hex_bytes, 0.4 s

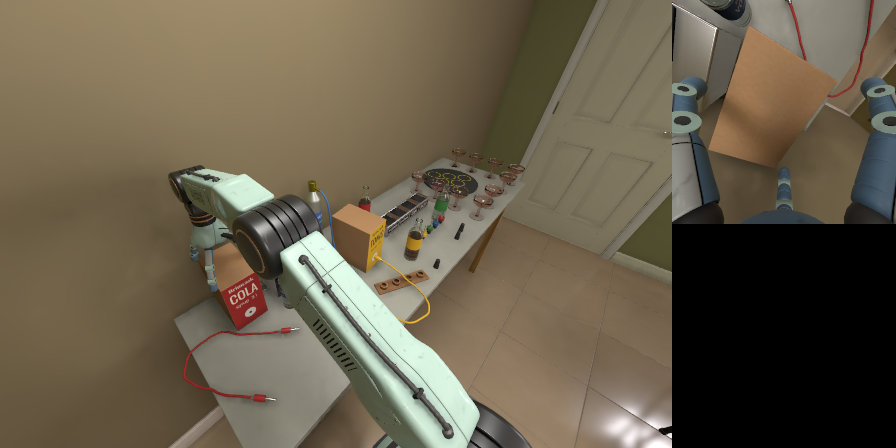R -332 547 509, 1 100 -8, -74 -4 -67, 142, tips 0 -93 140, 80 47 140, -77 45 142. Base. Head -38 38. Camera 772, 0 62 79, 100 0 0

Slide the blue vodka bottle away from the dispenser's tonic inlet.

9B680C65789F72C76C0008008008008008008007D18127E2800800800800800
